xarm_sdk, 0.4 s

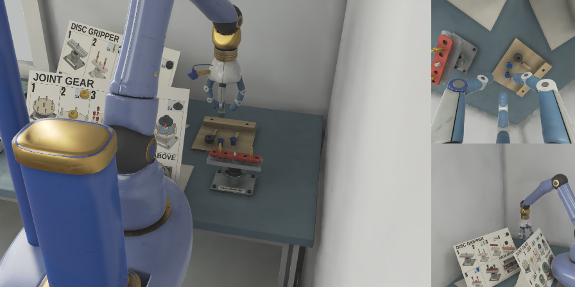R 477 -110 150, 0 1 -100, 100 7 0, 40, tips 0 -28 147, 24 14 147, -24 14 146. Base. Camera -718 -334 860, 81 16 -56, 21 -98 2
arm.set_servo_cartesian([476.7, -109.7, 150.4, -179.9, -0.5, 93.7])
arm.set_gripper_position(236)
arm.move_thumb(0.0, -28.0, 146.7)
arm.move_index(23.9, 14.0, 146.6)
arm.move_middle(-23.9, 13.9, 146.5)
base.move(0.0, 0.0, 0.0)

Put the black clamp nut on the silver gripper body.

arm.set_servo_cartesian([506.0, -68.3, 90.9, -180.1, -0.7, 95.7])
arm.set_gripper_position(237)
arm.move_thumb(0.0, -27.5, 147.1)
arm.move_index(23.4, 13.7, 146.0)
arm.move_middle(-24.0, 13.9, 146.4)
base.move(0.1, 0.0, 0.0)
